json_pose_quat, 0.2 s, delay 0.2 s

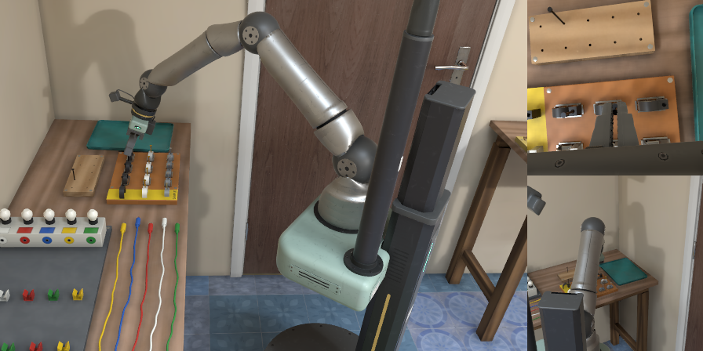R 696 89 74, 25 24 -94, 60 -80 -5, 5. Base. Camera -283 1067 866, 40 -75 -53, -85 -52 8
{"arm": {"position": [0.696, 0.089, 0.074], "rotation": [0.079, -0.935, -0.306, -0.159], "gripper": 0.005}, "base": [0.000, 0.000, 0.000]}

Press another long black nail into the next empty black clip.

{"arm": {"position": [0.695, 0.089, 0.064], "gripper": 0.000}}
